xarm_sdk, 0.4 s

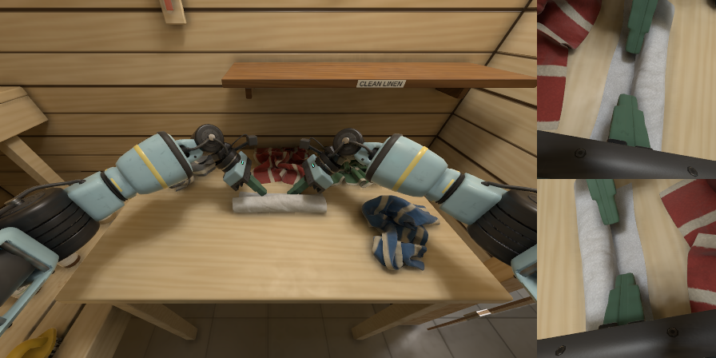R 602 -73 827, -10 65 -75, 99 -1 -13, 0. L 601 19 838, -11 -65 -75, -99 1 13, 0. Base. Head 0 42. Camera 226 0 1223, 74 0 -67, 0 -100 0
right.set_servo_cartesian([602.0, -72.5, 827.0, -170.0, -40.1, 83.2])
right.set_gripper_position(0)
left.set_servo_cartesian([600.6, 18.8, 838.1, 169.9, -40.0, -84.1])
left.set_gripper_position(0)
base.move(0.0, 0.0, 0.0)
head.move(-0.1, 42.0)

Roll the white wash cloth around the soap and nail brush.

right.set_servo_cartesian([605.7, -72.6, 848.4, -170.0, -40.1, 83.2])
right.set_gripper_position(2)
left.set_servo_cartesian([604.8, 19.1, 853.0, 169.8, -40.0, -84.1])
left.set_gripper_position(2)
head.move(-0.2, 41.9)
